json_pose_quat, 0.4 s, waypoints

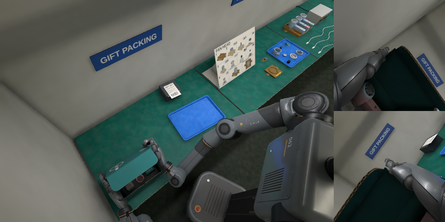R 600 83 973, 91 38 14, 37 -92 7, 0, tips 67 94 79, 27 81 104, 6 85 111, -16 77 104. L 622 225 954, 21 -97 10, -97 -22 -4, 27, tips 57 -104 74, 33 -143 96, 6 -153 102, -22 -144 97. Base. Camera 383 272 1838, 21 -45 -87, -89 -46 2
{"right": {"position": [0.600, 0.083, 0.973], "rotation": [0.121, -0.639, -0.152, -0.744], "gripper": 0.000, "thumb": [0.067, 0.094, 0.079], "index": [0.027, 0.081, 0.104], "middle": [0.006, 0.085, 0.111], "ring": [-0.016, 0.077, 0.104]}, "left": {"position": [0.622, 0.225, 0.954], "rotation": [0.452, 0.514, -0.431, 0.587], "gripper": 0.027, "thumb": [0.057, -0.104, 0.074], "index": [0.033, -0.143, 0.096], "middle": [0.006, -0.153, 0.102], "ring": [-0.022, -0.144, 0.097]}, "base": [0.000, 0.000, 0.000]}

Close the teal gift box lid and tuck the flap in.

{"right": {"position": [0.593, 0.088, 0.954], "rotation": [0.146, -0.636, -0.179, -0.736], "thumb": [0.064, 0.096, 0.079], "index": [0.027, 0.080, 0.104], "middle": [0.006, 0.084, 0.111], "ring": [-0.015, 0.070, 0.101]}, "left": {"position": [0.620, 0.231, 0.939], "rotation": [0.460, 0.492, -0.446, 0.589], "thumb": [0.056, -0.104, 0.074], "index": [0.033, -0.142, 0.096], "middle": [0.006, -0.152, 0.102]}, "base": [0.000, 0.000, -0.001]}
